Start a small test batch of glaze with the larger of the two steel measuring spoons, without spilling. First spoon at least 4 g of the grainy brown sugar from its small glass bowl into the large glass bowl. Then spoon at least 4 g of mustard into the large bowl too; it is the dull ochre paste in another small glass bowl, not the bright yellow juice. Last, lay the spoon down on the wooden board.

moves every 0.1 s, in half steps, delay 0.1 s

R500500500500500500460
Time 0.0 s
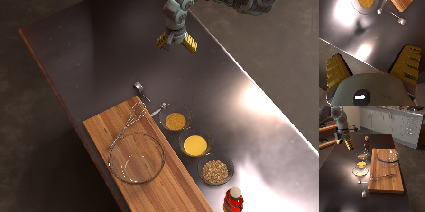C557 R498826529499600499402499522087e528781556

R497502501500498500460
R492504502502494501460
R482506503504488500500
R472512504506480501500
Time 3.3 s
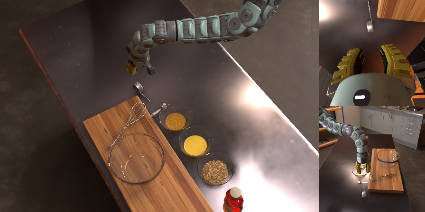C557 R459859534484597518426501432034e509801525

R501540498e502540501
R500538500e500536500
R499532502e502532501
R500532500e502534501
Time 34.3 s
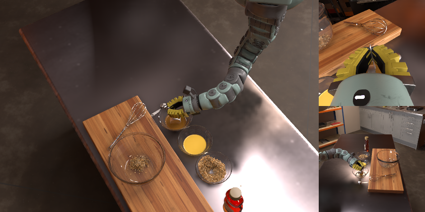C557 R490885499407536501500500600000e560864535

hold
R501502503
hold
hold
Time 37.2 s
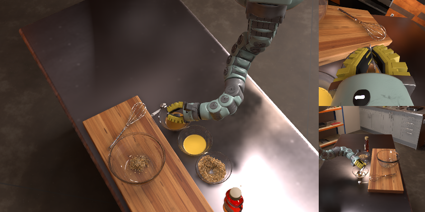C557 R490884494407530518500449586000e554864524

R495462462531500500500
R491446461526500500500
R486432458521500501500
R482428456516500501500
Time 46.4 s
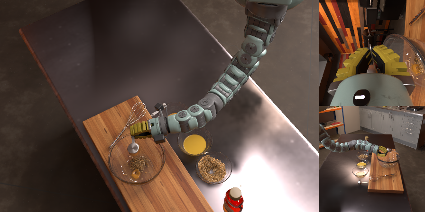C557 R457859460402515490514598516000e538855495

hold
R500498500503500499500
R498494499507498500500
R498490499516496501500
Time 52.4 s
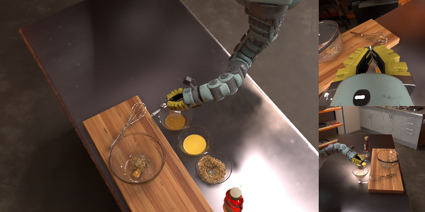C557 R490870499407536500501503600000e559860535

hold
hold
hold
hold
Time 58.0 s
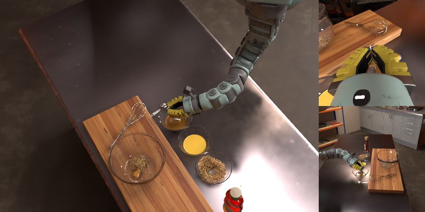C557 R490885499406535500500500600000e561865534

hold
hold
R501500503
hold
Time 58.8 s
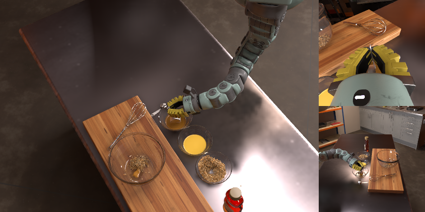C557 R490885500406535500500500600000e562865535

R501502503
R501502503
R499500502
R501500503
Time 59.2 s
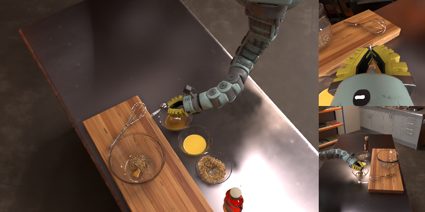C557 R490885500406535500500500600000e562865535

R501500503
R501502503
hold
R501500503
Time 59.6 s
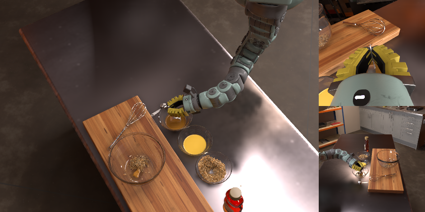C557 R490885501406535500500500600000e562865536

R501500503
hold
hold
hold
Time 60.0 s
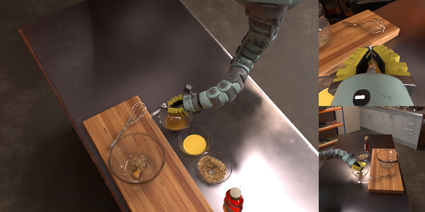C557 R490885501406535500500500600000e562865536

hold
hold
hold
hold
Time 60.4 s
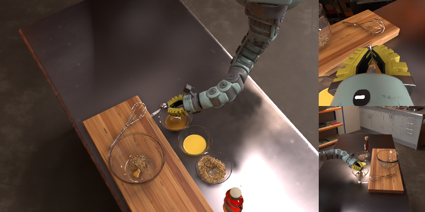C557 R490885501406535500500500600000e562865536

R498500499504500500500
R499498497510500499500
R500496493519502500500
R498496487528502501500
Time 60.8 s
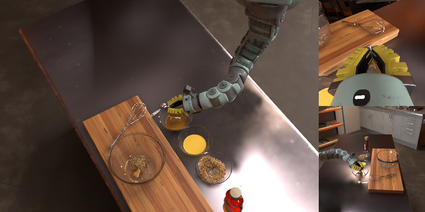C557 R490885501407536503501495600000e561864535

R497496482535500501500
R498496480538500500500
R499498478538500500500
R500498477538500500500
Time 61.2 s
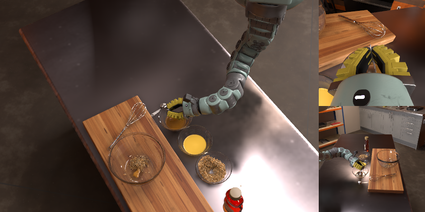C557 R490885496406533512501466594000e557865528

R499494476539502501500
R497486470538500500500
R497472467536500499500
R495462466533500499500
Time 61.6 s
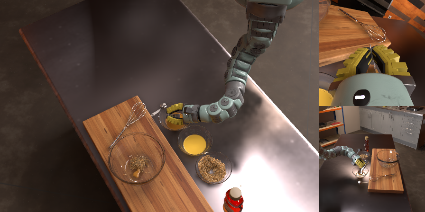C557 R490883492407529520501444583000e554864520

R491444461526502500500
R486432458521500501500
R481426455516498501500
R477430453512496500500
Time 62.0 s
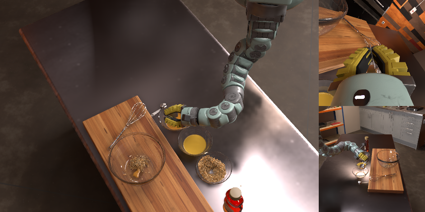C557 R487870483407525525500430571000e550860510

R473436445504492500500
R469442441498488499500
R464446437494486499500
R462448436489484498500
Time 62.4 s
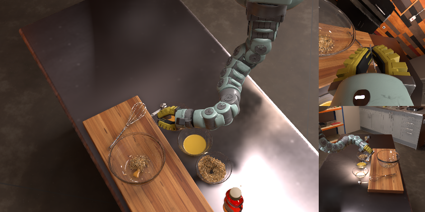C557 R481857472405525520496428569000e545853500

R460462435489482498500
R459476430489480498500
R457490429489480498500
R455496428488480497500
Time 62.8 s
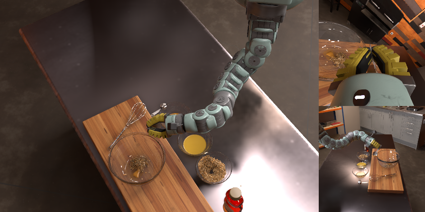C557 R471850455404528505485434573000e540845488

R454500429486480496500
R457500433485482498500
R465500450480488497500
R474500470475496494500
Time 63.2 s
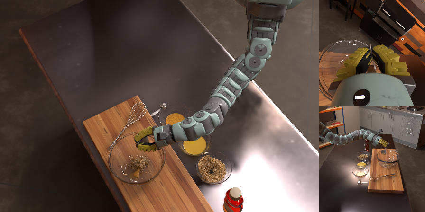C557 R463849443405529492476441577000e537841481

R480504490469504493500
R484504499465508492500
R485506509463512491500
R485504512463512491500
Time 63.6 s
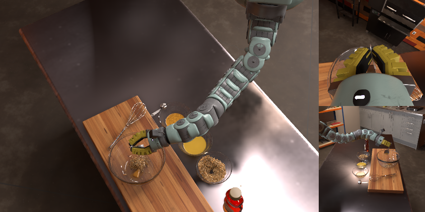C557 R458850441406532488477465591000e534838479

R486506510466512491500
R488510511466512491500
R488510511463512491500
R487510513463512491500
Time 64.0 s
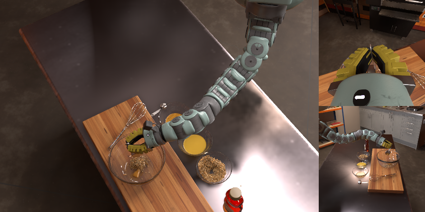C557 R455851443407535488484491598000e532839480

R487512513466512491500
R488512511466512491500
R492510514464512494500
R496506514463512496500
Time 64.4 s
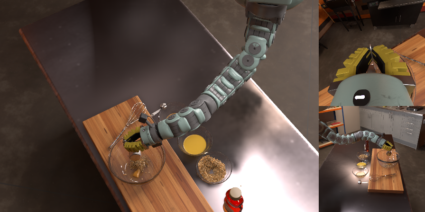C557 R453853446408537487492515599000e530839482

R500504519463512498500
R502498520464510501500
R502498520463510503500
R502500520463512503500
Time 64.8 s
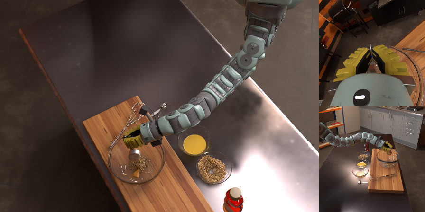C557 R453854450407534485500541591000e530843486

R505502519463512503500
R505502519463512503500
R506504518464510501500
R506506518464512501500
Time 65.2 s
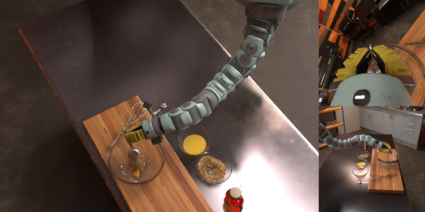C557 R454854454405528485507567574000e532848492

R504508517463512503500
R505508515463512503500
R506506513463512503500
R505506510461510502500
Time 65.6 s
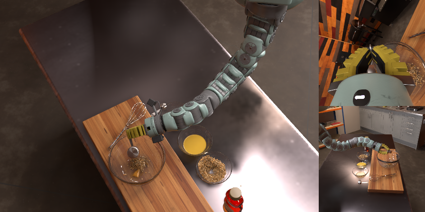C557 R455856457404523486512582556000e534850494

R506510509461510502500
R506512509464512501500
R507512507466510502500
R506510506468508502500
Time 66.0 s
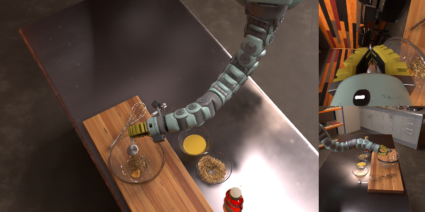C557 R456858459402518489514594530000e536853495

R504508505478508501500
R502504501486506500500
hold
hold
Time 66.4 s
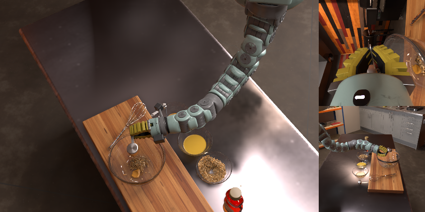C557 R457859460402515490514598515000e538854495

hold
hold
hold
hold
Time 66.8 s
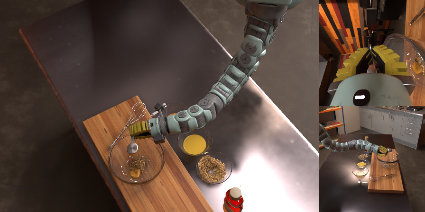C557 R457859460402516490514598515000e538855495

hold
hold
hold
hold
